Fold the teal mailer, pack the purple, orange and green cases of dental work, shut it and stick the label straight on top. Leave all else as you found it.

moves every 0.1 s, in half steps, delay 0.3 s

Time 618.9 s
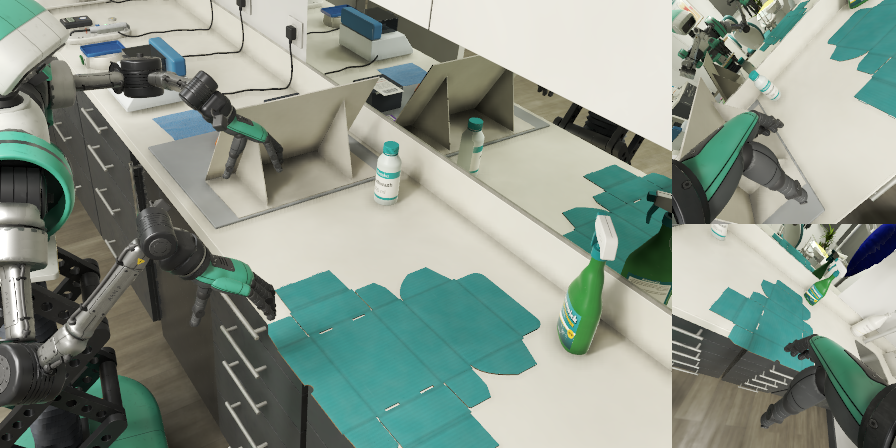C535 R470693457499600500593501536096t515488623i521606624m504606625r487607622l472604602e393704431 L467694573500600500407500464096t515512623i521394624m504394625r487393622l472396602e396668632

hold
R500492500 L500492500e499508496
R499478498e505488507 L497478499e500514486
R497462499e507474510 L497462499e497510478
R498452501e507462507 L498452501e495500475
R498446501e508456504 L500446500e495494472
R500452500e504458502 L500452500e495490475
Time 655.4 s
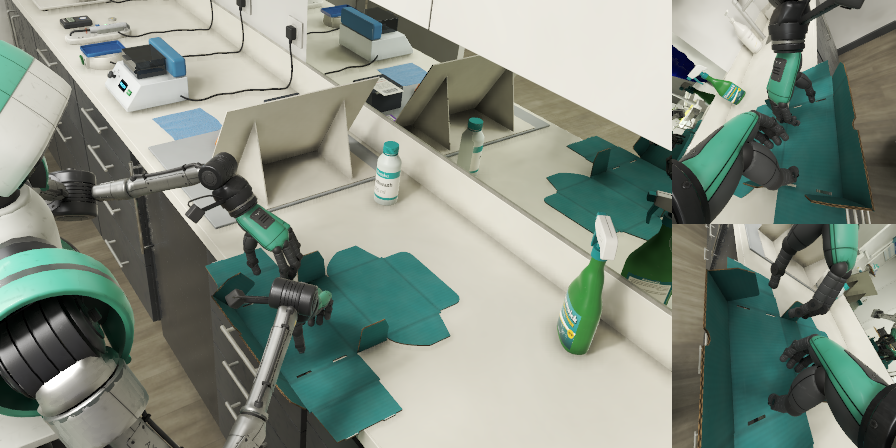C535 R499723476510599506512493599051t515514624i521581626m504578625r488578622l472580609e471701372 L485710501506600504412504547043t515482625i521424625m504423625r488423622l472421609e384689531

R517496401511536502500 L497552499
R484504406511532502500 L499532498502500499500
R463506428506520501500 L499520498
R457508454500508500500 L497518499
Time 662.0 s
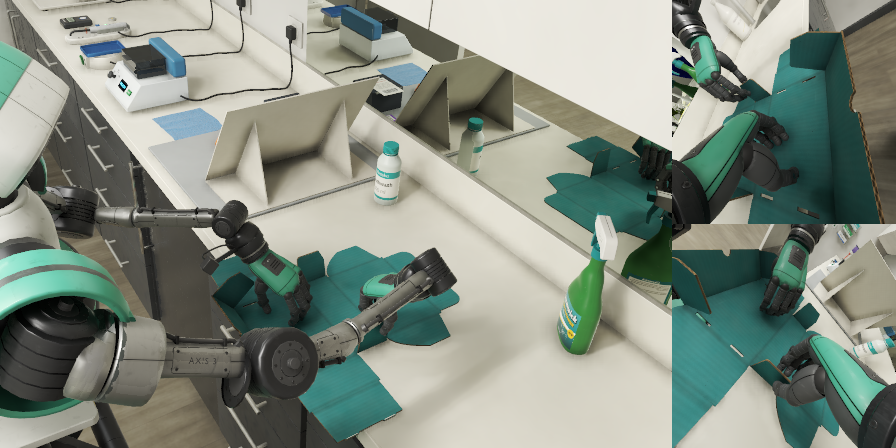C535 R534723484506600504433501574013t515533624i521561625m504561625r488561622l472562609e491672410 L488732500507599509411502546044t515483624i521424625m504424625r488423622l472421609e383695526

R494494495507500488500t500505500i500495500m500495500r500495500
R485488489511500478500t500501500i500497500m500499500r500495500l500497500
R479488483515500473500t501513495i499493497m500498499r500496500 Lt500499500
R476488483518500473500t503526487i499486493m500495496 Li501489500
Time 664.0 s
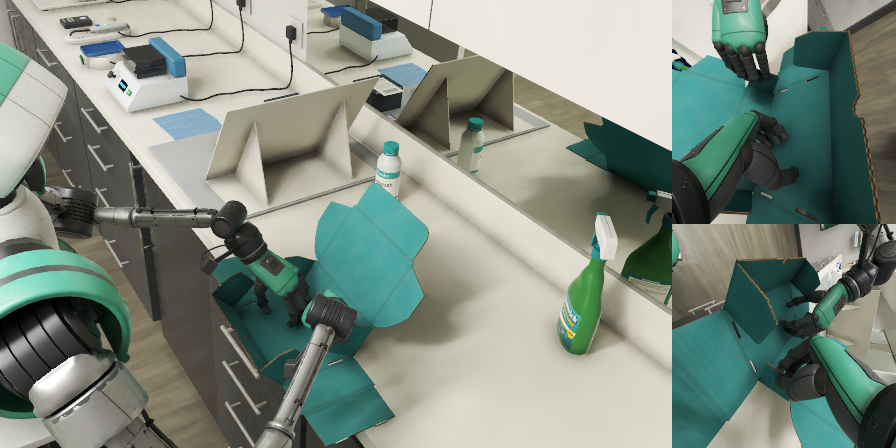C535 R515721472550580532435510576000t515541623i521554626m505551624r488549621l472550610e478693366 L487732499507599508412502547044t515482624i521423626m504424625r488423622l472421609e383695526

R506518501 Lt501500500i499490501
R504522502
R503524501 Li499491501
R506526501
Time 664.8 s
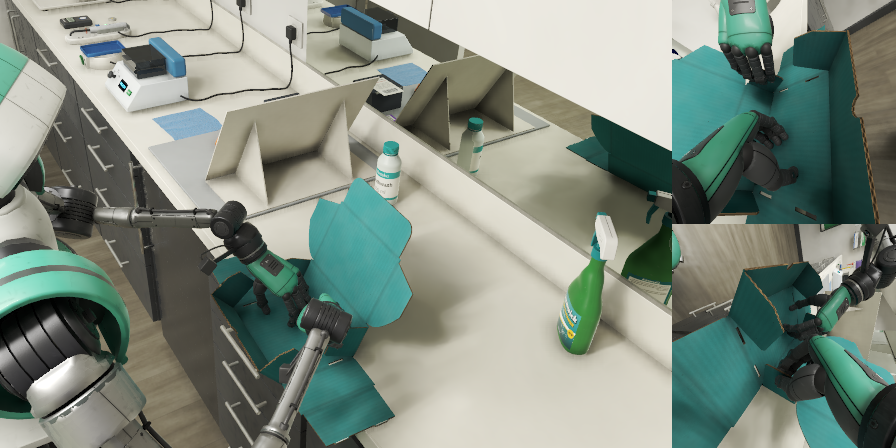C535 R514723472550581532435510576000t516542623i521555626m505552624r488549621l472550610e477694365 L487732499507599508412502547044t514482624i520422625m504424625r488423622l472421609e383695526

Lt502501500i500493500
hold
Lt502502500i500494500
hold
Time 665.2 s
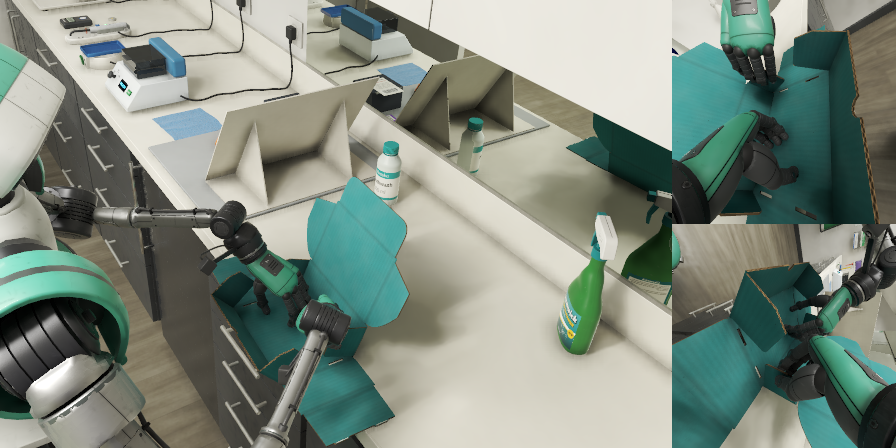C535 R513723472550581532435510576000t516542623i522555626m505552624r488549621l472550610e477694365 L487732499507599509412502547044t514482625i521422626m504424625r488423622l472421609e383695526

hold
R512524499 Li500495501
R509524499 Lt503502500
R502526496
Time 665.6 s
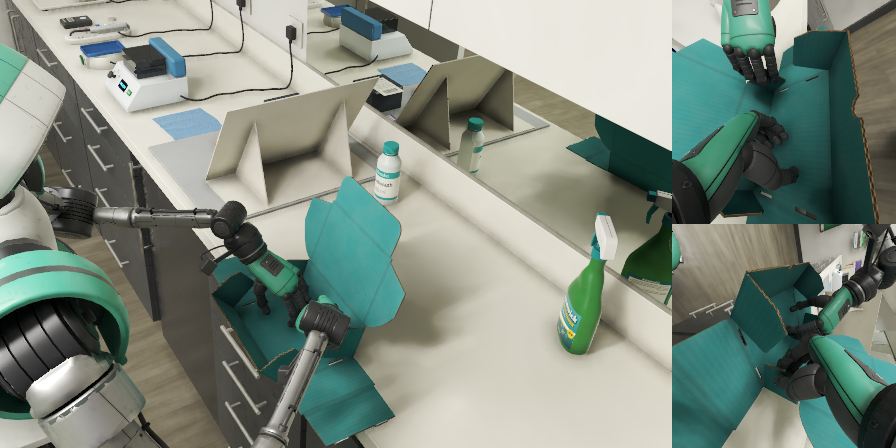C535 R513724472550581532435510576000t518542623i524555626m505552624r488548621l472550610e476694365 L487732499506599509412502547044t515482624i521422625m504424625r488423622l472421609e383695526

R498526494 Li500495501
R501522497 Li500495501
hold
Li500495501
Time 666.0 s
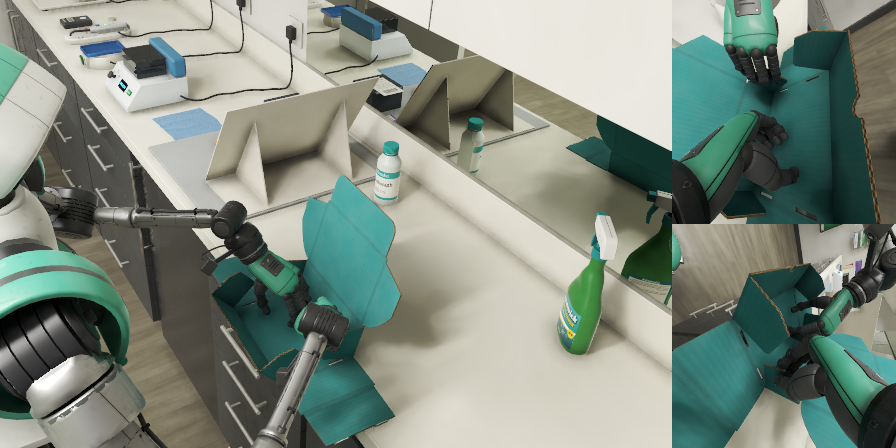C535 R512725471550581532435510576000t518542623i524555626m505552624r488548621l472550610e476694364 L488732499507599509412502547044t515483624i521423625m504424625r488423622l472421609e383695526

Lt502500501
R506516501
R506520501 Lt501499500
R507522500
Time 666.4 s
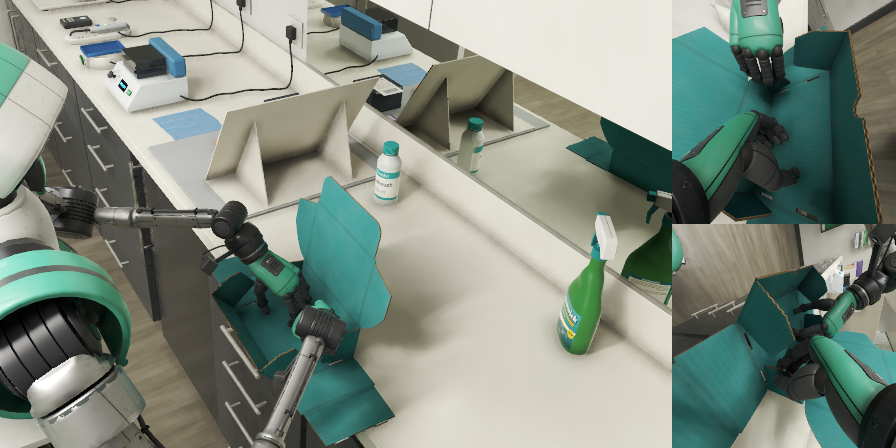C535 R511726470550581532435510575000t518542623i524555626m505552624r488548621l472550610e475694363 L488732499507599508412502547045t515484624i521424626m504424625r488423622l472421609e383695526

R508522502
R508522502
hold
R511518502
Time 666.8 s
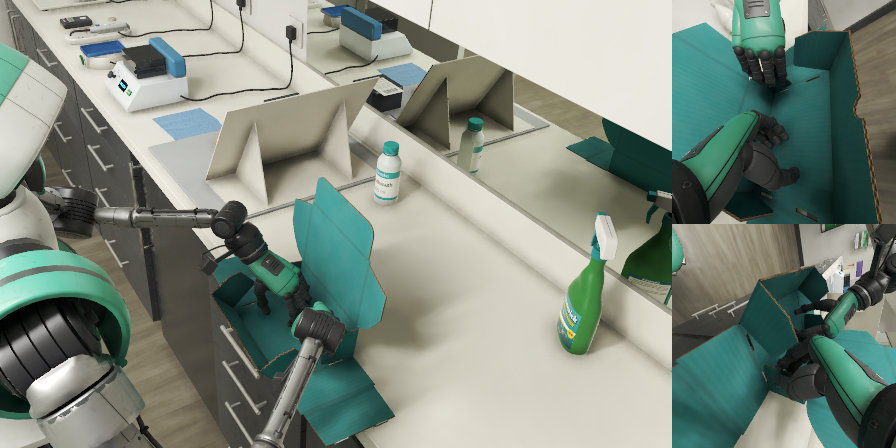C535 R511726470550581532435510575000t518542623i525555626m505552624r488548621l472550610e475694363 L488732499507599509412502547044t515483624i521423626m504424625r488423622l472421609e383695526

Li500496500
hold
L501522504
R512516504497498502500 L502514503t501499501
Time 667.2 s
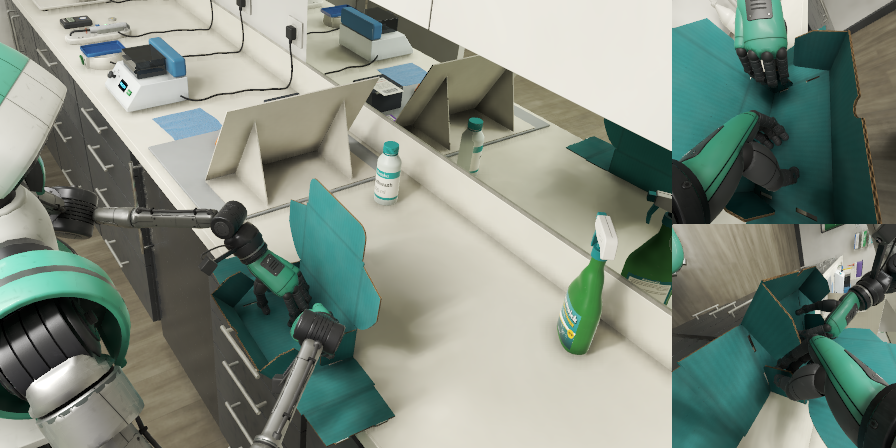C535 R511727470549581532435510575000t518542623i525556626m505552624r488548621l472550610e475694362 L488732499507599509412502547044t515483624i521423626m504424625r488423622l472421609e383695526

R512516504497494502500 L502508503i500497501
R515516504497494502500 L502506503
R515514507497494502500 Li500499501
R515512507 Lt499501499
hold
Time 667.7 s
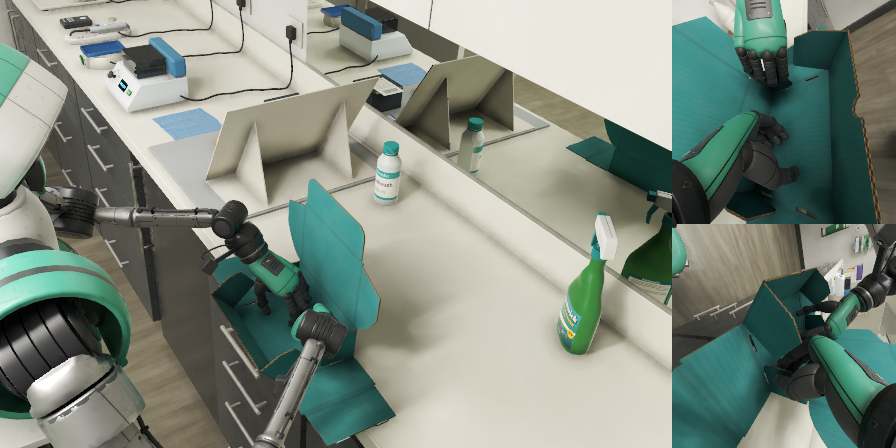C535 R511727470548581533433510574000t519543623i525556626m505552624r488548621l472550610e475694363 L488732499506599509411501546044t516482625i521422626m504424625r488423622l472421609e383695526

Li500501500
Rt500529484 Li500502499
Li500503499
hold
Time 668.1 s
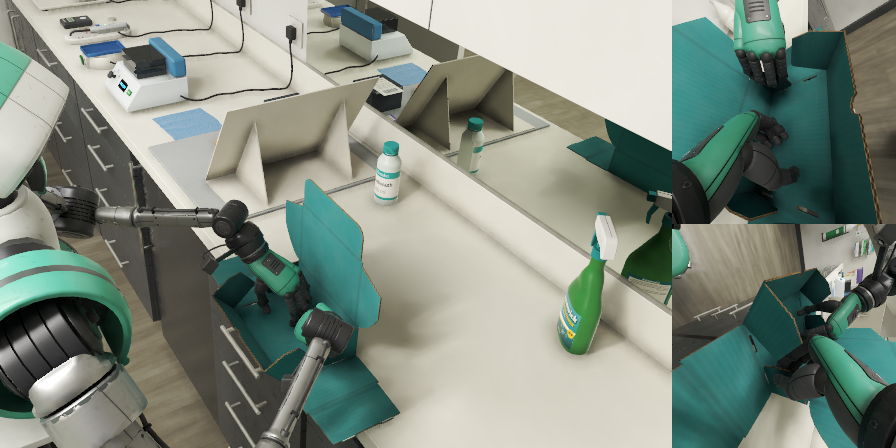C535 R512728471547581534432510572000t519543623i525556626m505552624r488548621l472550610e476694364 L488732499506599509411501546045t515483624i520421626m504424625r488423622l472421609e384694526

Li501504500
R507512503 Li501504500
Li501505500
hold
L498502501t500504500i501501500m500496500r500497500l500497500
L499472503r500496500l500496500
L499436503498502501500i500498500
L499420503494508499500i499497500
L495422503491514497500
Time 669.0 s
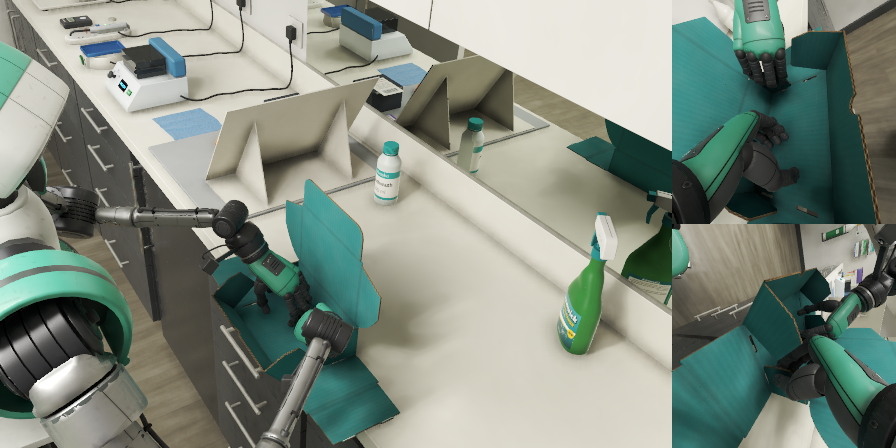C535 R512728471547581534432510572000t519543623i525556626m505552624r488548621l472550610e476694364 L487731499505599509411500546047t515484624i522423625m504422625r488421622l472419609e384694526

R506512501t499529485i495478490 L491424504487518495500
L485432506484522491500
L465468524476524490500
L449504542467526487500
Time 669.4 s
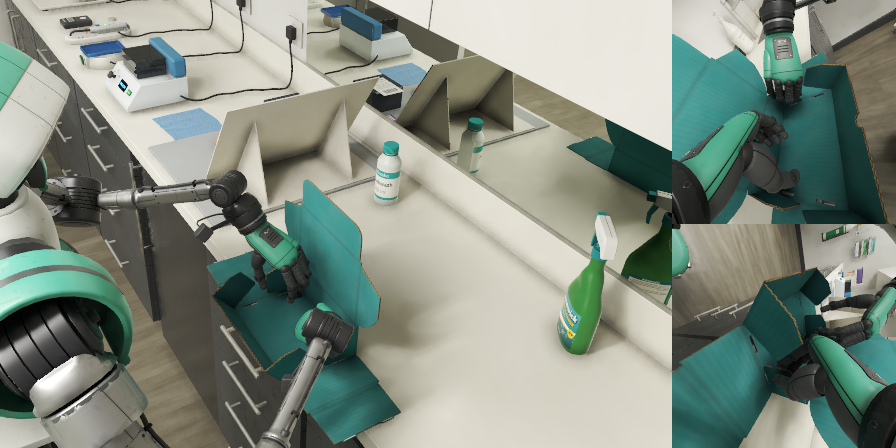C535 R512728471547581534432510572000t519543623i525556626m505552624r488548621l472550610e476694364 L486714499508600504415505552051t515487624i521420625m504420625r488419622l472417609e385691530

L441520552464528483500
L439522552465528485500
R507508500 L446520545467524487500
L457516537473520489500
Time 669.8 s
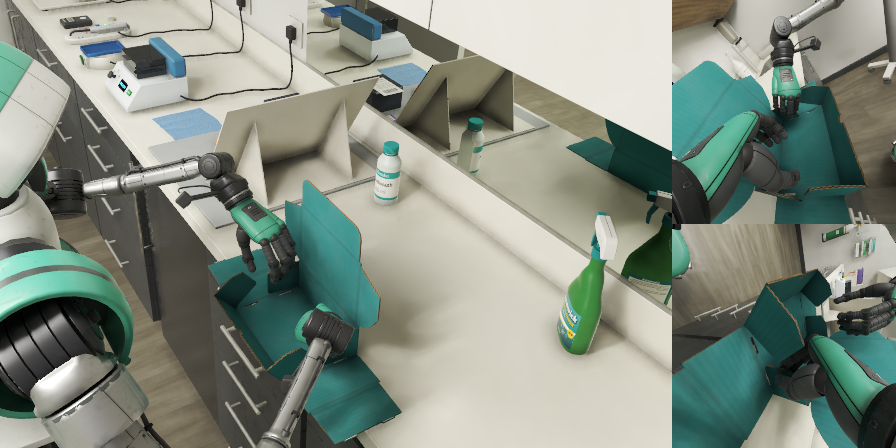C535 R512728471547581534431510572000t517544623i519556626m505553625r488549621l472550610e476694364 L478709505516597483428524565051t515487624i521420625m504420625r488419622l472417609e376689533

Ri500477489m500491495 L476512521484512494500
hold
hold
Rt500528485i497478490m501492496
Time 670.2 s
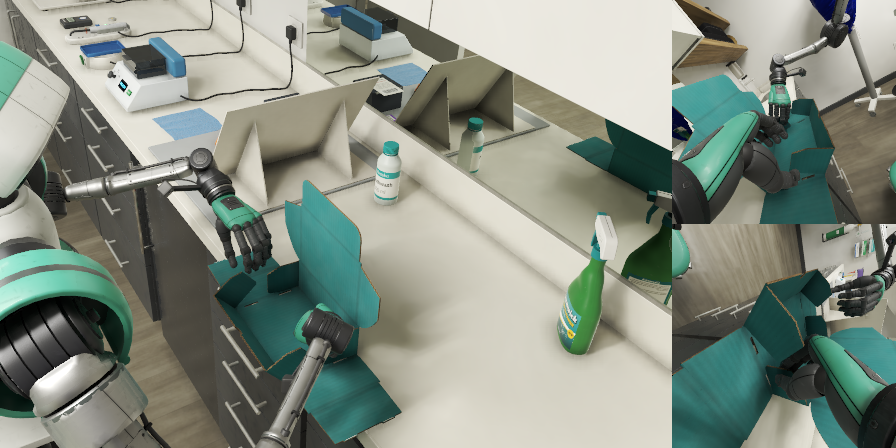C535 R512728471547582534431510572000t517544623i519556626m505553625r488549621l472550610e476694364 L467711513522589460442545568051t515487624i521420625m504420625r488419622l472417609e366690532

hold
hold
hold
L498500501
hold
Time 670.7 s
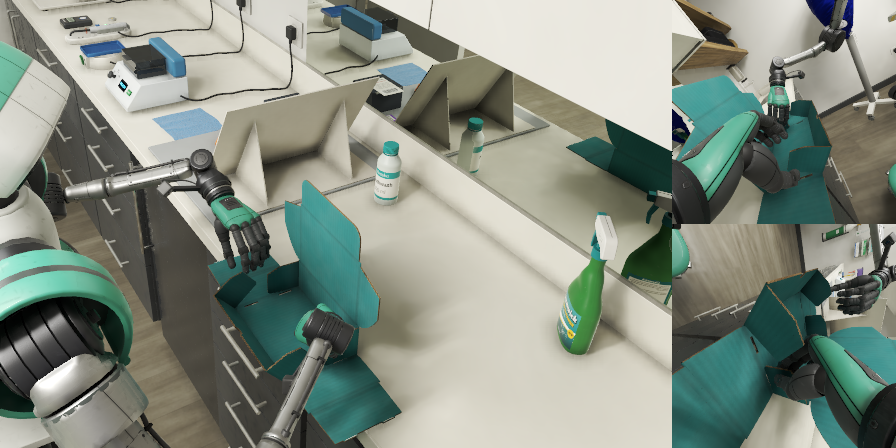C535 R512728471547581534431510572000t517543623i522556626m505552624r488549621l472550610e476694364 L467712513521588458443546568051t515487624i521420625m504420625r488419622l472417609e366691531

hold
L503502501
hold
Lt504498501i500496500m500499500
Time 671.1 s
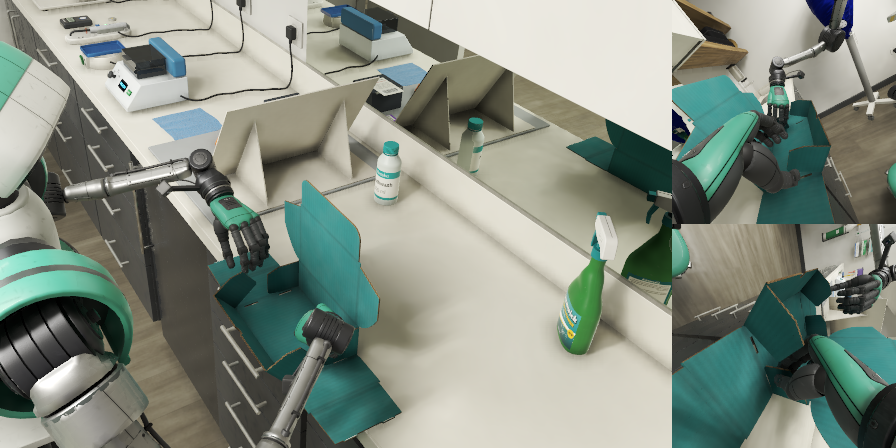C535 R512728471547581534431510572000t517543623i522556626m505552624r488548621l472550610e476694364 L466712513521589458443546568051t515487624i521420625m504420625r488419622l472417609e365691531

Lt528484499i501481498m500487502r500496500
Lt549461487i503459489m500462499r499485500l497492498
Lt550440469i505452481m500442487r497461494l493479492
Lt522431456i505458476m500443476r495446480l491472487
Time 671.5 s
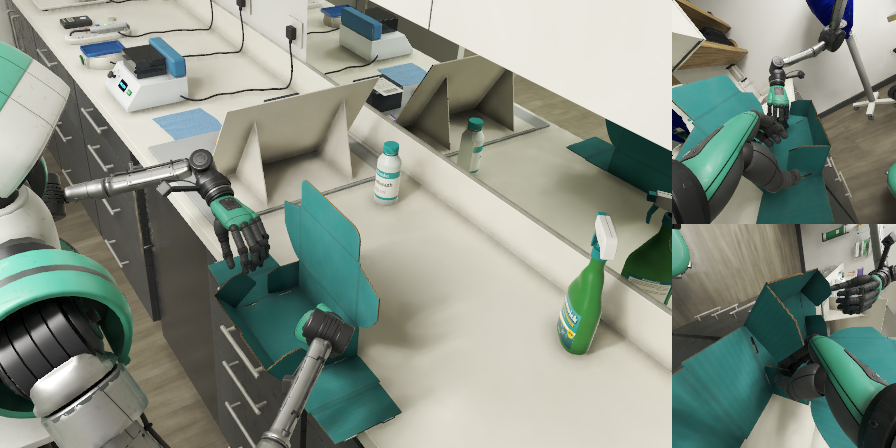C535 R512728471547581534431510572000t517543623i522556626m505552624r488548621l472550610e476694364 L467712513521589458443546568052t518486625i521418625m504419625r488419622l472417609e366691531

Lt494444460r496455477l492472482
Lt484468478i501489490l495481485
Lt488488492i500496495m500496495r499491491l497490490
Lt493496498i500498497l498495494
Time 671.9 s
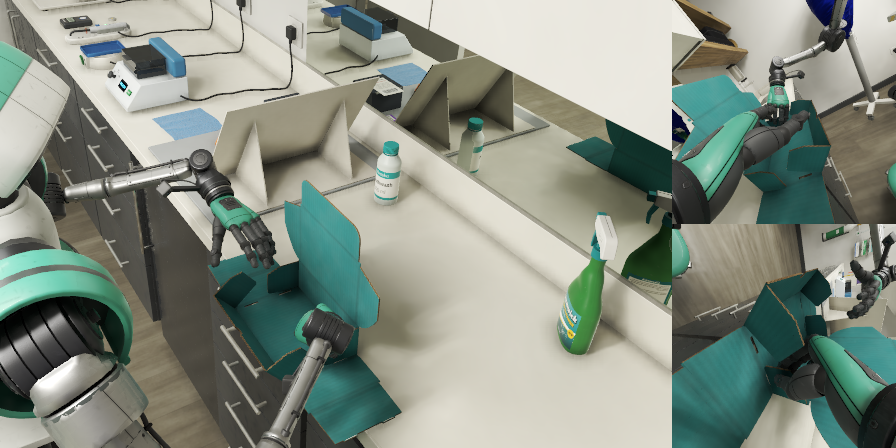C535 R512728471547581534431510572000t517543623i522556626m505552624r488548621l472550610e476694364 L467712513521589458443546568044t574418589i526364604m504355610r484371611l464393599e366691531

L503516498
L504546492
Rt499528485i497479490 L505564489
L505566489501502497500
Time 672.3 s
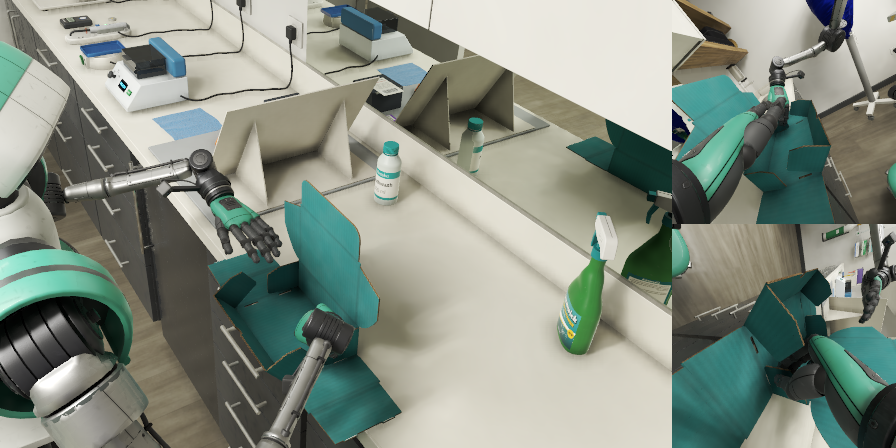C535 R512728471547581534431510572000t517543623i522556626m505552624r488548621l472550610e476694364 L467712513521589459443546568030t557397574i526357597m504347602r482355597l460378586e366691531

L507558493
L508548497
L511536502
L520522508
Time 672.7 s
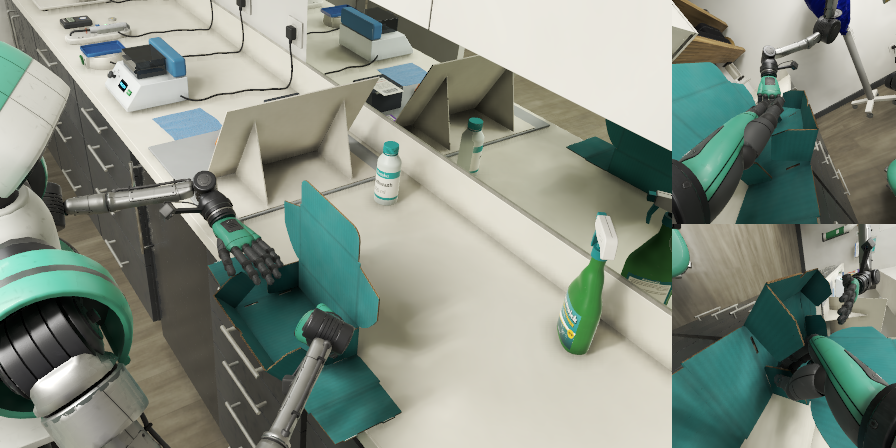C535 R512728471547581534431510572000t517543623i523556626m505552624r488548621l472550610e476694364 L468725511521588458444546569029t556396574i527357597m504347602r482355597l460377585e366694528

L525512512t499500500
L526514514t499500501
L525518512t500500502
L523518509
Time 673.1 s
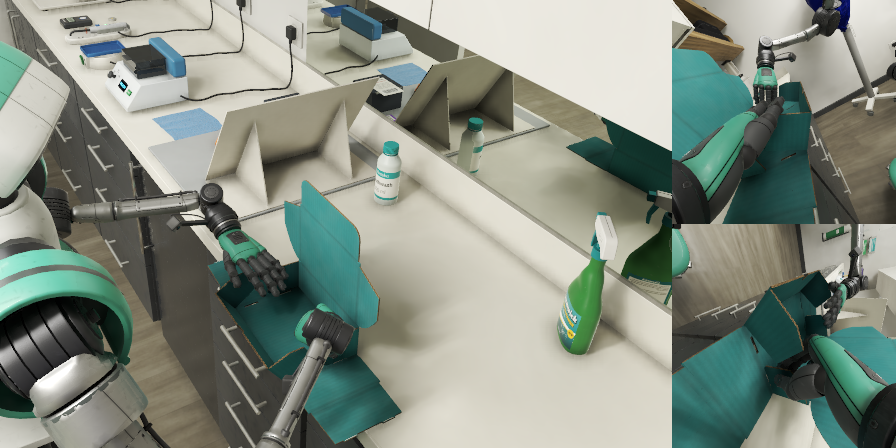C535 R512728471547581534432510572000t517543623i523556626m505552624r488549621l472550610e476694364 L471731511522588458444546569029t556396573i527357597m504347602r482355597l460377585e370696526

L518518505
L514518503t499501503
L508520502t497500503
L503522501
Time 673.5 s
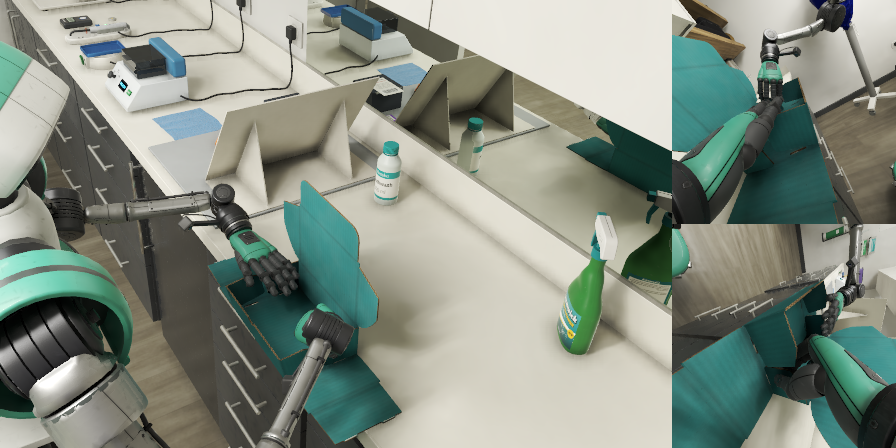C535 R512728471547581534431510572000t517543623i523556626m505552624r488549621l472550610e476694364 L476733514521588458444546568028t555395573i527357597m504347602r482355597l460377585e376696526

L500524500t501502503
L499524498t504503503l500500501
L496526498
L497528499t505504503
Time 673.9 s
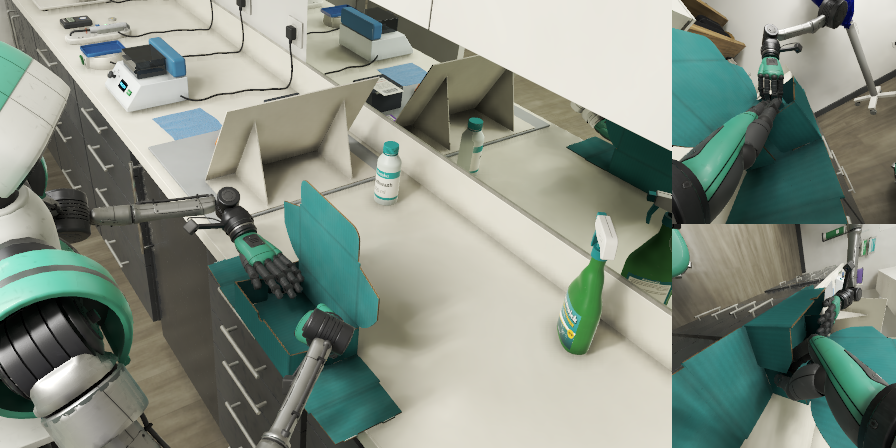C535 R512728471547581534431510572000t517543623i523556626m505552624r488549621l472550610e476694364 L478735514521588458444547568026t550393574i527357597m504347602r482355597l460377585e379696525

Rt498528485i497480491m500491495 L496530498t506504504l500501500
Lt507505504
Lt510506504l500501501
Rt499527486i500477489r500499499 Lt510507504
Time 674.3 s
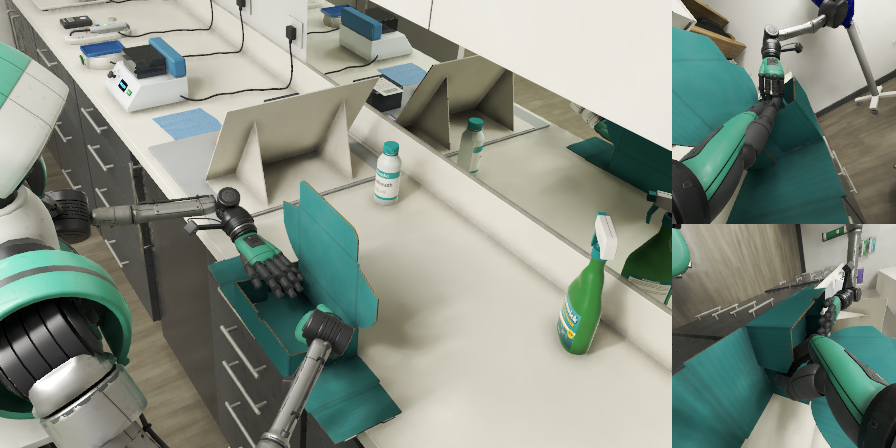C535 R512728471547581534431510572000t517543623i523556626m505552624r488549621l472550610e476694364 L478735514522588458444547568026t550393573i527357597m504347602r482355597l460376584e380696525

Lt509506504l499500499
L493530497t510507504
Lt510507504
R507498503t499514494i500488496m500495498r500499500 Lt510507504l498500498
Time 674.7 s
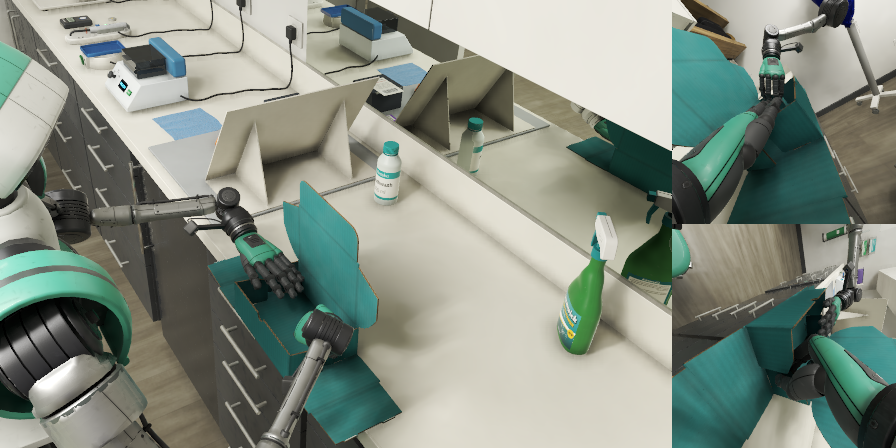C535 R512728471547581533431510572000t516543623i519556626m505553624r488549621l472550610e476694364 L479735514523588458444547568027t552394573i527357597m504347602r482355597l461377586e380696525

R507486503t500501500i499500500m500499500r500499500 Lt510507504
R505482504t500499500i500501500m500501500r500501500l500501500 Lt511507504l498500497
R504488502t500499500i500501500m500501500r500501499l500502500 Lt511507504l499499497
Rt499499499i500502499m500502499r500503500l500503500 Ll499499496
Rt499498499i500503499m500502499r500503500l500504500 Lt504505505l500502500
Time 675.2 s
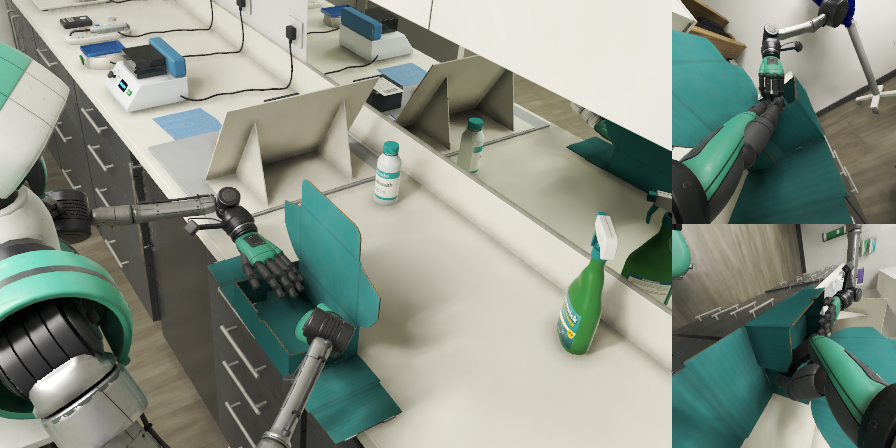C535 R513727471547582533431510572000t517542623i520557626m505553625r487550621l472550610e476694364 L479735514523588458444547568029t556396574i527357597m504347602r482355597l460378586e380696525

R498480501t498490500i500508499m500509500r500511500l500510500 Lt502504505l500501500
R492442498t498488501i501508500m500510501l500513500 Lt501504505l500501502
R491428494500510507500t499490501i501505500m499508501r500509500l500510500 Lt500503504
R495444493499528520500r500507501l500507500 Lt499503505l500501503
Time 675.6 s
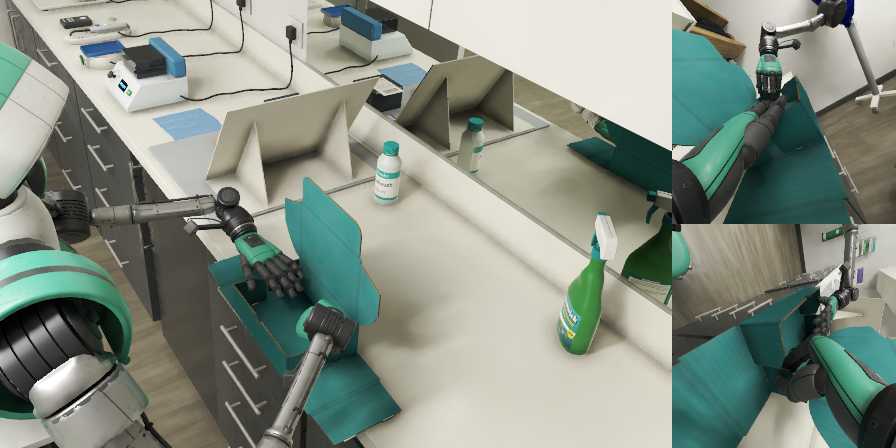C535 R513725470547582533431510572002t517540623i519559626m505555624r487552621l472553609e477693364 L478735514523588458444547568031t562398574i527357597m504347602r482355597l459375581e380697525

R499464491499540530500l500504500 Lt502504505
R504472488500544532500 Lt503504505l500502504
R505476482500546532500 Lt502504505l499503504
R506482477498546533500 Lt500503505
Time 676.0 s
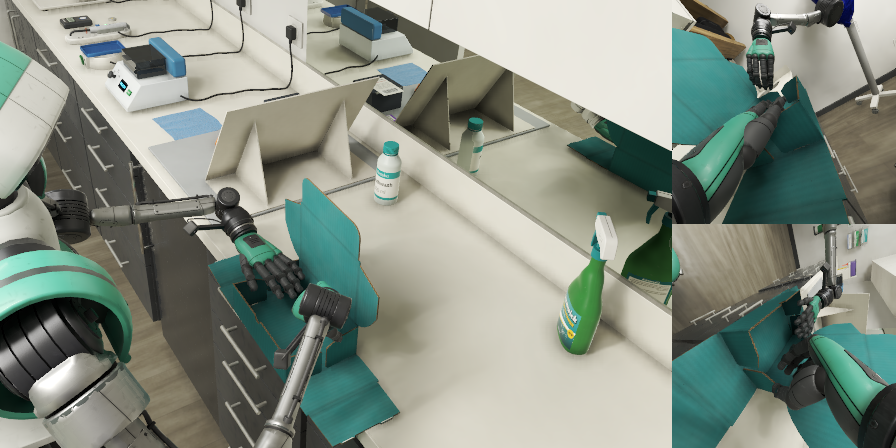C535 R511713469545585528438506578022t515529624i520566625m504565625r487564621l472565610e479691363 L478735514523588458444547568030t558397574i527357597m504347602r482355597l460375581e380697525

R509486474498546533500 Lt499503506l500503504
R514490474498546533500 Ll500504504
R516496474500546532500e488508493 Lt500503505l500502503
R518500473500546532500 Lt500503504l500502503
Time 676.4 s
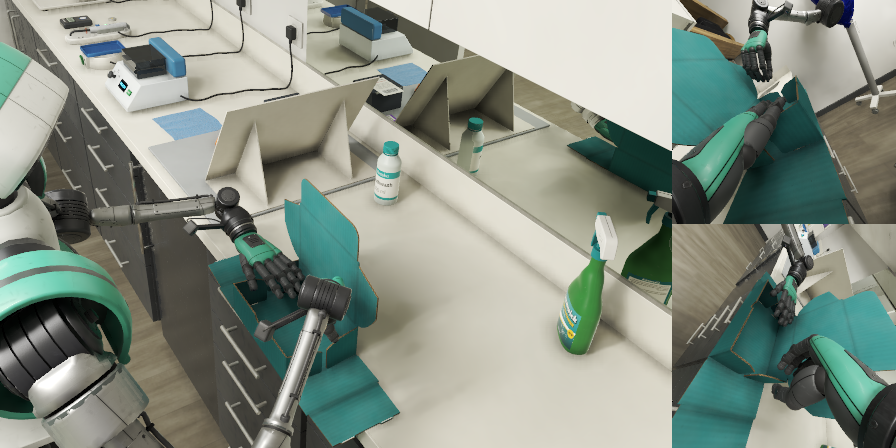C535 R510708464530594515468495595023t515528624i520566625m504565625r487566621l472568609e478691362 L478735514523588458444547569030t558397575i527357597m504347602r482355597l459376583e380697525

R517502471498546533500 Ll501502503
R518502470497546531500 Ll500501502
R518502470497546531500 Lt502505505l500501501
R518502470498546533500 Lt503505505
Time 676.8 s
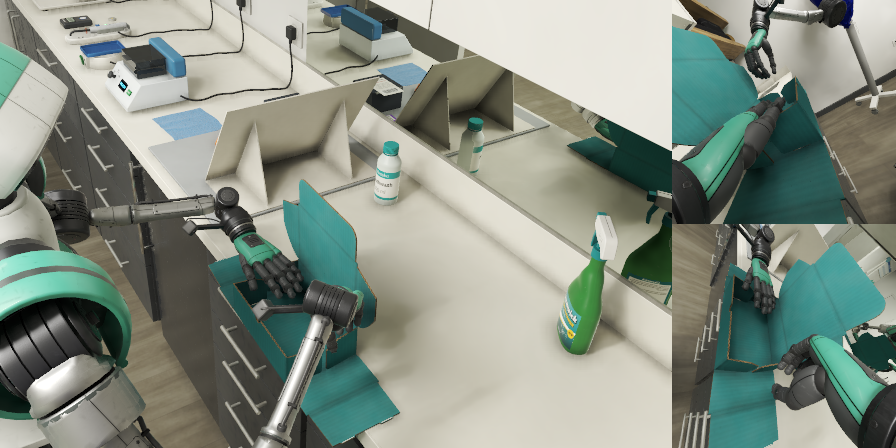C535 R512706457510599508505491600023t515528624i520566625m504565625r487566621l472568609e476692360 L478735514523588458445547569029t556396574i527357597m504347602r482355597l460378585e379697525

R514504478500536524500e499492484 Lt504505505l500504504
R507502493500516510500e516466467 Lt507505504l500500499
R501500502499504503500e529444458 Lt508505503
Re532436459 Ll499497496
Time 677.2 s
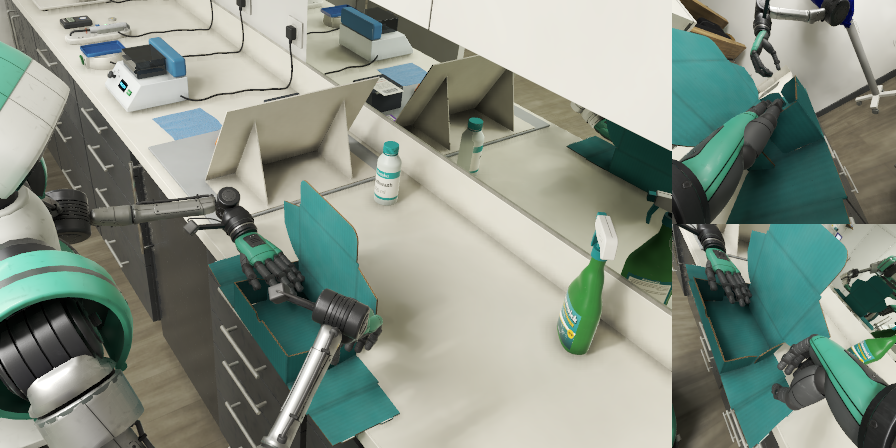C535 R515706450488599507540498592023t515528624i520566625m504565625r487566621l472568609e474693358 L479735514523588458444547568029t552396575i527357597m504347602r482355597l461379587e380697525

R502500503e530436465 Lt506504503l499497495
Re526436470 Lt506504503l499497495
R502500503e523438477 Lt505504503l499497495
Re520440479 Lt501502503l499498495
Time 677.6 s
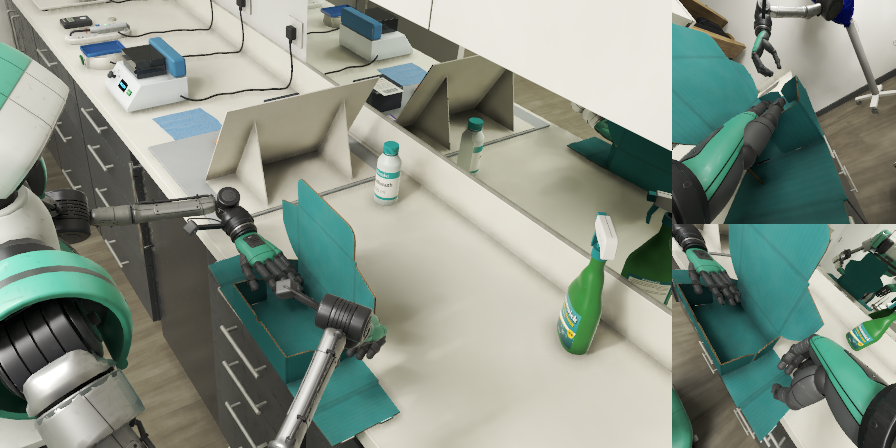C535 R515707448484598508547501588023t515528624i520566625m504565625r487566621l472568609e479683350 L478735514523588458444547569031t556397575i527357597m504347602r482355597l461380589e380697525

Re517448486 Lt499502503l499498495
R502500503e515452490 Ll499499496
Re513456494 Lt498502504l499500497
R504502499506506501500t500496500i501504500m500504500r500504500l500505500e503462486 Lt500503505l499500498
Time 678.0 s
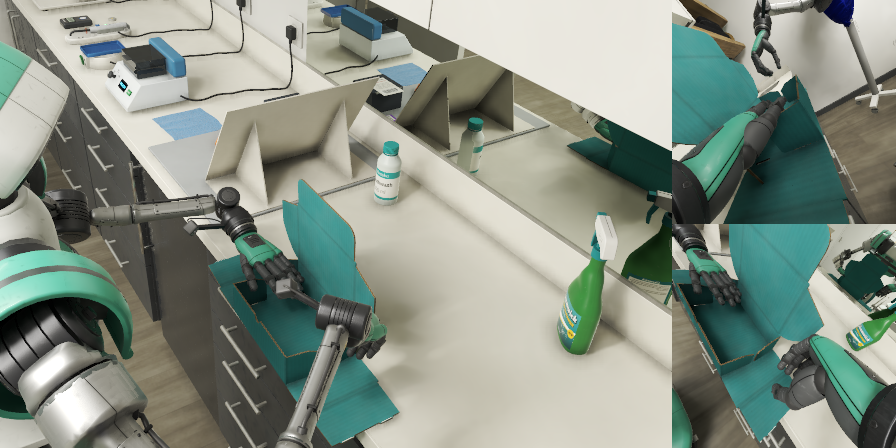C535 R515707448484598508547501588023t515528624i520566625m504565625r487566621l472568609e484670345 L478735514523588459444547569030t558397574i527357597m504347602r482355597l460377586e380696525

R507508488518526502500t500493500i501506500m500507500r500507500l500507500 Ll499500499
R506516477529544504500 Ll500499501
R505516472534550503500i500503500
R505516472534550503500
